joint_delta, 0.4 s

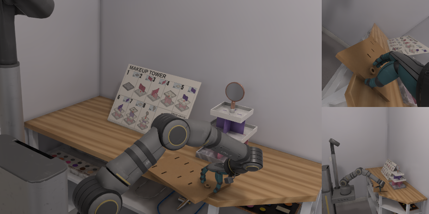R joints 21 46 -13 74 55 85 -126, 513 -104 28, 5 19 -98, 23 95 19, 47, tips 13 12 105, 18 69 105, 3 73 105. Torso joints 459. Base. Camera -533 -564 736, 78 51 -36, 57 -82 6

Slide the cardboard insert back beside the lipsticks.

R502509503502501491491504t500498500i500501500m500497500 B500500500
